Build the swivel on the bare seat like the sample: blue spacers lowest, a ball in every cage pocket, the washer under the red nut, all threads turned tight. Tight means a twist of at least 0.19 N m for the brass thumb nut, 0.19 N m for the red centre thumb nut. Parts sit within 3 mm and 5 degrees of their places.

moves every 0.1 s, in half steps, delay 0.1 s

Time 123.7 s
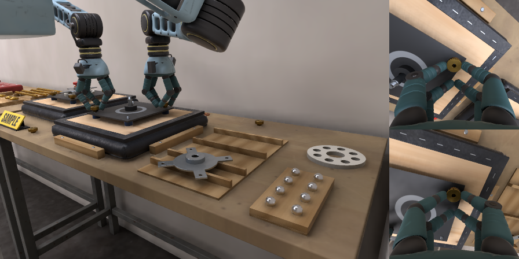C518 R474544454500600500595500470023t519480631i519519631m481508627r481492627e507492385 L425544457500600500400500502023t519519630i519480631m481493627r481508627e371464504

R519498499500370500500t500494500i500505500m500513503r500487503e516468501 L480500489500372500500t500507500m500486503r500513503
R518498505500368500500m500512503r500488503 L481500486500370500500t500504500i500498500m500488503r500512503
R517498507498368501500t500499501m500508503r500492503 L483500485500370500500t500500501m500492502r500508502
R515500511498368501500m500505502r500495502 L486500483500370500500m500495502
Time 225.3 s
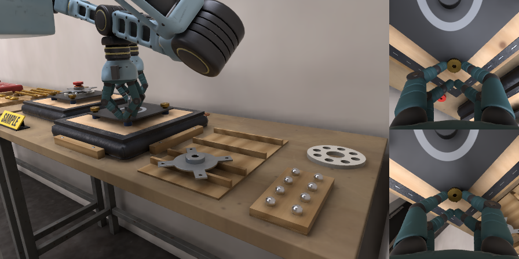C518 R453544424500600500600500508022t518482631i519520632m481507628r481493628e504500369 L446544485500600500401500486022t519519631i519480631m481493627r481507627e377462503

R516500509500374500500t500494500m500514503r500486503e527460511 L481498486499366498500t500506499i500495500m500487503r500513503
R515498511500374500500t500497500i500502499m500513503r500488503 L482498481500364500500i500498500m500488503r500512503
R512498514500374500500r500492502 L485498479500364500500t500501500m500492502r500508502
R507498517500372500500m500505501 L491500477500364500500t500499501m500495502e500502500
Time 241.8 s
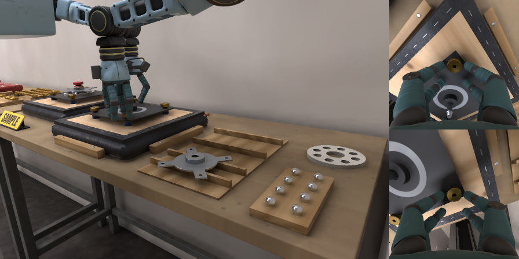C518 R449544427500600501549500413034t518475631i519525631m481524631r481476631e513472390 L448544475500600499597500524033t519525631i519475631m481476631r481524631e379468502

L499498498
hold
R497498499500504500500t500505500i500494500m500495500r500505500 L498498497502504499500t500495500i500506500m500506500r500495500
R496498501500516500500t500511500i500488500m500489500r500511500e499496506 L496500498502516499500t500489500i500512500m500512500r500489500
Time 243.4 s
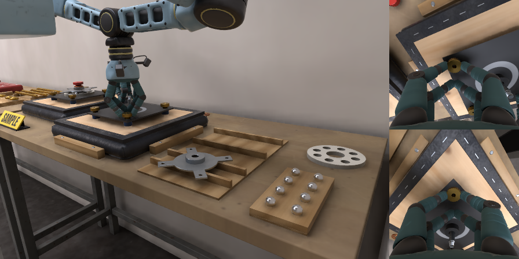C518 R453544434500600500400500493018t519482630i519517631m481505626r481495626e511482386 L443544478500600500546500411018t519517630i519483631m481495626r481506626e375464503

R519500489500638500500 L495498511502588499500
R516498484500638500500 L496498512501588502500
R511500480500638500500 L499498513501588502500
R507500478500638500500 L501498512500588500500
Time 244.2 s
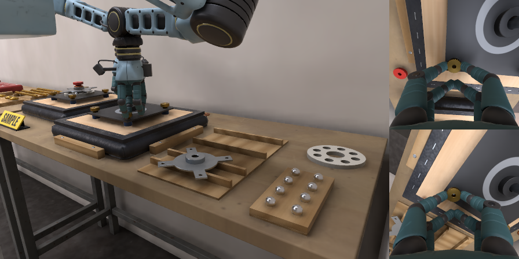C518 R458544429499600500511500599018t519483630i519517631m481505626r481495626e511490374 L443544483500600500441500419018t519517630i519483631m481495627r481506627e375462504

R484498480500638500500e487524485 L507498507500588500500
R479500483500638500500e482530488 L509498506500588500500
R476500487500638500500e477536492 L511498505500588500500
R474500491502638499500e472540495 L511498502500588500500
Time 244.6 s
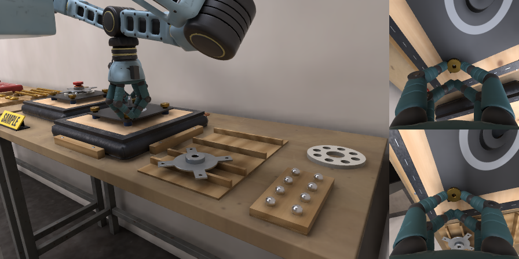C518 R456544425500600500584500555018t519483630i519517631m481505626r481495626e508494370 L445544484500600501407500463018t519517630i519483631m481495627r481506626e376461503

R475500495500630500500e470540499 L510498500500582500500
R480500499500588500500 L507498500502558499500
R488500501500542500500
hold
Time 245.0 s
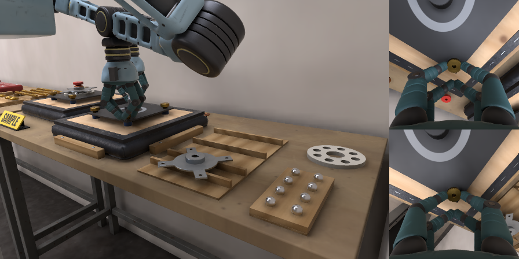C518 R453544424500600500599500488018t519483630i519517631m481505626r481495626e504501369 L447544485500600501400500507018t519517630i519483631m481495627r481506627e378461503

hold
hold
R498498501500484500500t500514494i501477489m500488494r500512494 L494498499498484501500t500486494i500524489m500512493r500487493
R501498502500462500500t500505498i500492497m500496498r500504498 L492498498498464501500t500495498i500508497m500504498r500496498
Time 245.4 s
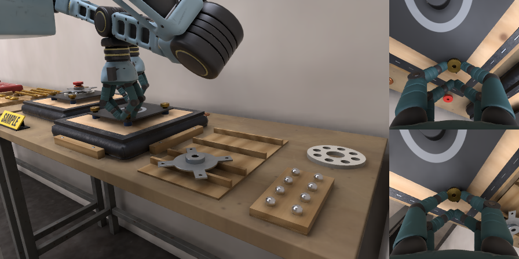C518 R453544424500600500599500486018t519483630i519517631m481505626r481495626e503502369 L447544485501600501400501508018t519517630i519483631m481495627r481506627e378461503

R507498503500424500500t500499500i500501500m500501500r500499500 L486498497498430501500t500501500i500499500m500499500r500501500
R513498505500390500500t500497500i500503500m500503500r500497500 L482498495500400500500t500503500i500497500m500497500r500503500
R516498509500370500500t500495500i500504500m500505500r500495500 L480498492500380500500t500505500i500495500m500495500r500505500
R515498511500364500500t500492501i500505500m500512503r500488503e526458513 L480498489500374500500t500507500i500494499m500487502r500512502
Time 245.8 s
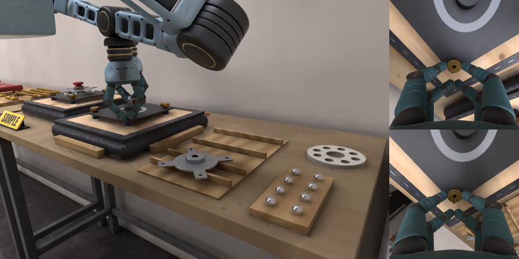C518 R455544425500600500589500545025t519480630i519521631m481508627r481492626e507497370 L445544484500600501412500452025t519520630i519479631m481492627r481509627e376462503

R513500515500362500500t500495501i500505500m500513504r500487504 L484498484500374500500t500507500i500494499m500486503r500513503
R511500516500362500500i500502500m500512504r500488504 L486500483500374500500t500502500i500497500m500487503r500512503e494500502
R508498519500362500500m500508502r500492502 L489500481499374498500t500500501m500492503e500500500
R502498520500364500500m500505501r500495501 L494500480499372498500i500501501m500495502r500505502e500502500
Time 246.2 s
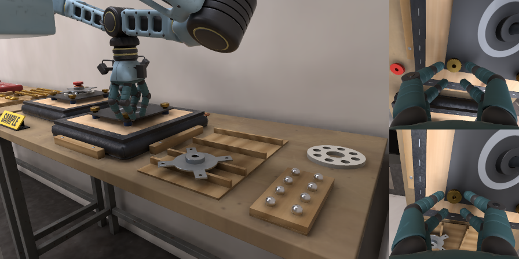C518 R457544428500600500533500594034t519475631i519525631m481520630r481480630e510492373 L442544482500600500463500407035t519526630i519475631m481479630r481521630e375462504

R496498519500362500500 L500498478500372500500r500503501e502510499
R492500520500362500500 L502498479500374500500e508510497
R488498518500362500500 L505500479500374500500
R484498516499364498500m500501500r500499500 L509500482500374500500
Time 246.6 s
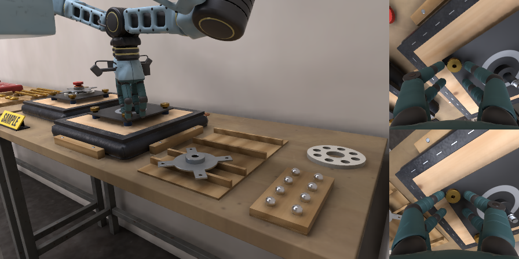C518 R457544432500600500449500586033t519475631i519525631m481524631r481476631e511487378 L443544478500600500542500409033t519525631i519475631m481476631r481524631e375463503

R481498511500364500500 L514498485500372500500
R478500508500364500500 L516498489500372500500
R477500502500362500500e500474532 L516498491500374500500
R477498499502362499500 L518498495500374500500
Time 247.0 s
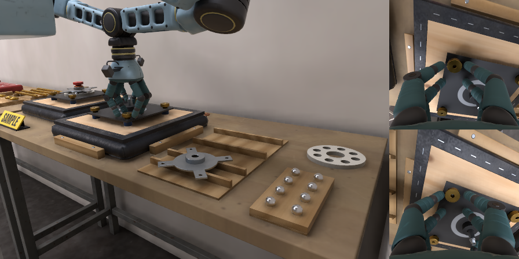C518 R453544434500600500400500506033t519475631i519525631m481524631r481476631e512483385 L446544475500600500597500477033t519525631i519476631m481476631r481524631e378466502

R478498493502362499500 L519500499500374500500
R479500490499364498500 L517500503500374500500
R483500485499364498500 L516500509500374500500
R485498481499364498500 L514500510500374500500e509506496
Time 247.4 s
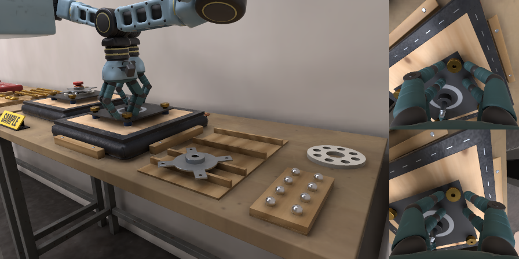C518 R450544433500600500424501435033t519475631i519525631m481524631r481476631e512479389 L449544476500600499589500545033t519525631i519476631m481476631r481524631e380467501

R488498479500364500500 L512498514500372500500
R492498478500370500500 L509498513500380500500
R496500483500410500500 L505498511500418500500
R499500491 L501500504500460500500
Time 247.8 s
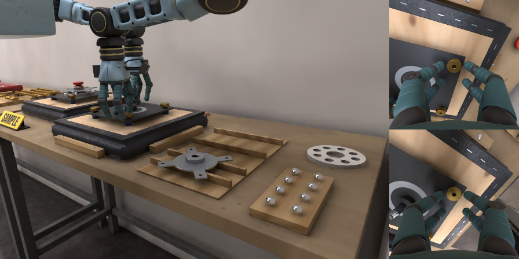C518 R448544429500600501502501400033t519475631i519525631m481524631r481476631e512474391 L451544479500600499528501596033t519525631i519476631m481476631r481524631e381469501

hold
hold
hold
Rt500506500i500494500m500495500r500505500 Lt500493500i500507500m500506500r500495500
Rt500512500i500488500m500489500r500511500 Lt500487500i500513500m500512500r500488500
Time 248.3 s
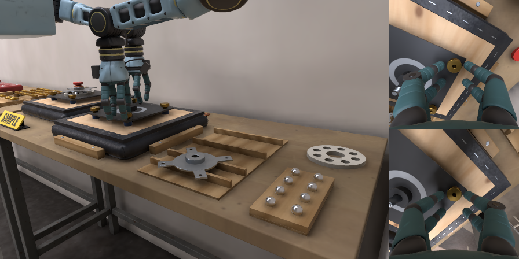C518 R448544429500600501507501400033t519475631i519525631m481524631r481476631e513474391 L451544479500600499523501597033t519525631i519476631m481476631r481524631e381469501

Rt500512500i500488500m500489500r500511500 Lt500487500m500512500
Rt499501499i500497499m500497500r500503500 Lt500499499i500501499m500506499r500493500
Rt499506496i500488494m500492496r500508496 Lm500504500r500495500
Rt500514493i500476488m500482491r500517491 Lt499491497i500512496m500506498r500495498
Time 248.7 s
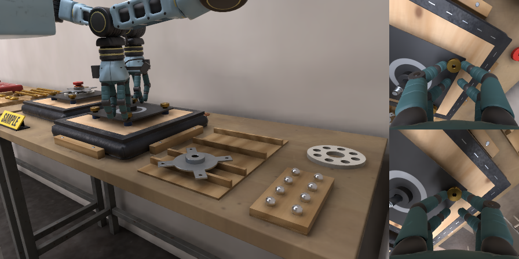C518 R448544429500600500506500400021t519482631i519519632m481515631r481485631e513474391 L451544479500600499523501597023t519519632i519480632m481487631r481514631e381469501

Rt500519491i500470484m500475486r500524486 Lt499482494i500523491m500517492r500484492
Ri500472486m500481490r500519490 Lt500476490i500533485m500526485r500476486
R497498499500502500500t500520492i500470485m500485492r500515492 L499498498500502500500t500475489i500534483m500523486r500477487
R498498501500514500500t500519492 L499498496502516499500r500481489
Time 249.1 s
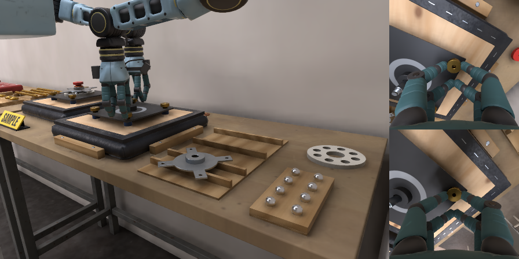C518 R448544429500600500506500400018t518484630i519518631m481505626r481494626e513474391 L451544479500600499523501597019t519517631i519482632m481495628r481506628e380469501

R501498504499534498500 L497498492503532501500m500519488
R502498510500568500500e497506502 L496498488502554499500
R505498514500596500500 L494498487500572500500
R506498515500614500500 L491498487500582500500
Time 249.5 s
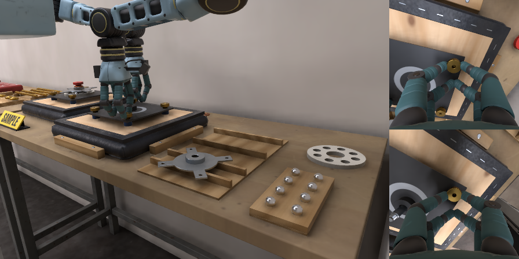C518 R449544430500600500478500402018t518484630i519518631m481505626r481494626e512475391 L451544478500600500546500589018t519517631i519482631m481495628r481506628e381469501

R509498513500620500500 L489500488500586500500
R512498511502622499500 L488500489500586500500
R515498507502620499500 L486498490500586500500
R515498504500620500500 L484498491500584500500
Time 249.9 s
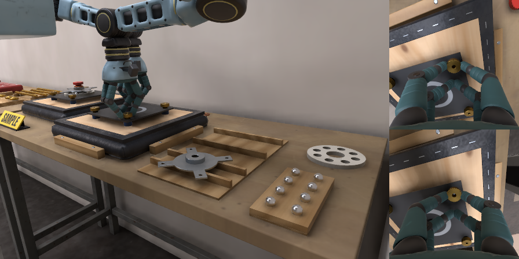C518 R451544433500600500417500444018t518484630i519517631m481505626r481494626e512479389 L449544476500600500585500552018t519517631i519482632m481495628r481506628e380468501

R516498501500620500500 L484498494500584500500
R518498497500622500500 L482500495500586500500e495488503
R515498494500622500500 L483498497500586500500
R515498490500622500500 L483498500500586500500
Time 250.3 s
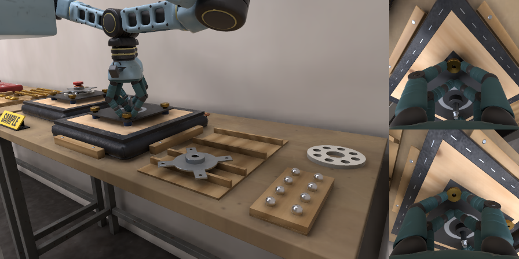C518 R454544434500600500401500517018t518483630i519517631m481505626r481494626e512483385 L447544475500600500600500501018t519517631i519482631m481495628r481506628e379467502

R513498486500618500500e500510476 L484498501500584500500
R508498487499602498500 L485498503502578499500
R504498488500584500500 L486498505502574499500
R501498487500572500500i499470484 L487498506500570500500
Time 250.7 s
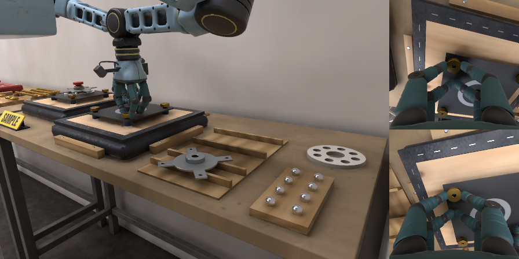C518 R457544432500600500436500577018t518483630i519517631m481505626r481494626e512485380 L445544476500600500587500451018t519516631i519482632m481495628r481506628e377465503

R499498488500570500500i499470485 L487498506500568500500
R499498488500568500500i499470484 L488498508500568500500
R496498488500564500500i498470484 L488498508500564500500
R496498491500544500500i498470484 L492498506500544500500
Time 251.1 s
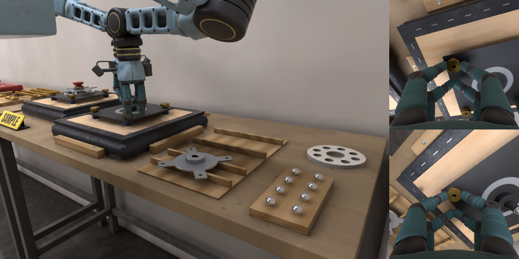C518 R458544430500600500480500598018t518483630i519517631m481505626r481494626e511488376 L443544477500600500554500416018t519516631i519482632m481495628r481506628e376464503

Ri498470484
Ri498470484
Ri498470484
Ri498470484
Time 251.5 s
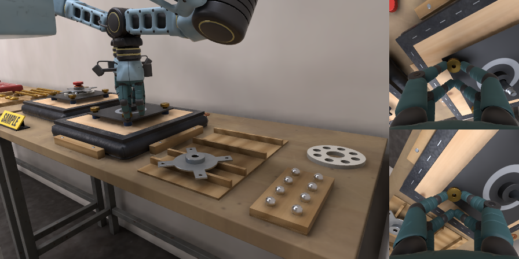C518 R458544430500600500489500599018t518484630i519517631m481505626r481494626e511488375 L443544478500600500546500411018t519516631i519482632m481495628r481506628e375464503

R494496499500502500500t501522490i498466481m500481489r500519489 L496498501500504500500t500474488i499537479m500523485r500477486
R492496496500522500500t501524489i498463478m500479486r500521487 L493498505500524500500t500472486i499540476m500525482r500475483
R490498492500546500500t501524488i498463477m500478485r500522486 L491498508500546500500i499541475m500526482r500474482
R489498488501562502500i498463477 L492498513500562500500m500526481
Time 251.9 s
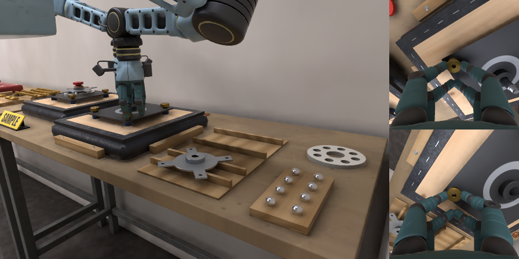C518 R458544429500600500498500600017t519484630i519517631m481505626r481495626e511489375 L443544478499600500538500407018t519516631i519482631m481495628r481505627e375463503

R489498488501566502500i498463477 L492498513500568500500t499472485
R488498489500568500500i498463477 L495498513502570499500
R486496490500568500500i498462477 L496498512502570499500e498492501
R486496490500568500500i498462477 L497498514500570500500e504490499
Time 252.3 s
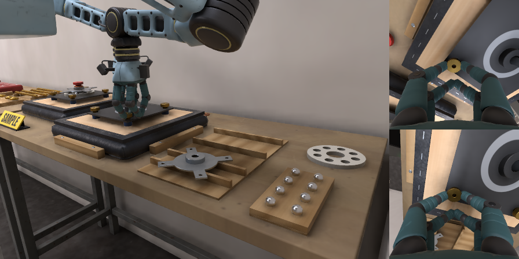C518 R458544427500600500539500592017t519484630i519517631m481505626r481495626e510491372 L442544480499600500496500400017t519516631i519483631m481496627r481505627e374463504

R486498490501564502500i498462477 L499498513500566500500
R488498494500544500500i498462476 L498498508500544500500
Ri498462476 L499498506499522498500
R491498501500506500500i498462476
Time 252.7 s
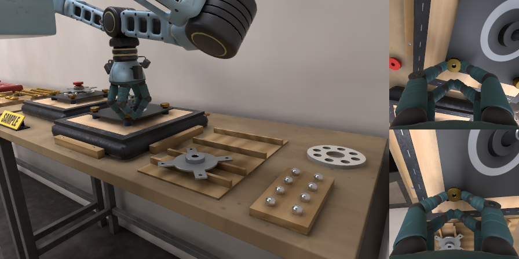C518 R457544426500600500568500574018t518484630i519518631m481505626r481495626e509494371 L442544482499600501462500408017t519516631i519483631m481496627r481505627e375461504

Ri498462476 L497498502
Ri498462476
R491498501501502502500i497462476 L497498502502504499500
R487498499501520502500t501524489i497462476e501500502 L499498506502524499500
R486498497501538502500i497462476 L501498509500548500500
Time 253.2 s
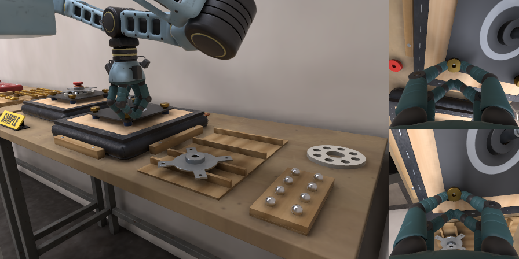C518 R457544425500600500570500572018t518484630i519518631m481505626r481495626e509494370 L442544482500600500459500409017t520516631i519483631m481496627r481505627e374461504

R483496497500552500500i497462476 L504498512500566500500
R484496499500552500500i497463477 L504498509500568500500
R488496501501536502500i497463477 L503498505500548500500
R491498504501518502500i497463477
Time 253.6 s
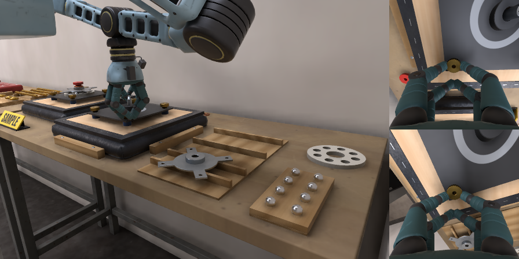C518 R456544424500600499586500551015t518485630i519516630m481505626r481495626e508495370 L443544483499600501432500427017t520516631i519483632m481496627r481505627e375461504

Ri497463477
Ri497464477
Ri497464477 L497498499499502498500
R492496506501502502500i497464477 Lt499479491i500533483m500520487r500480488
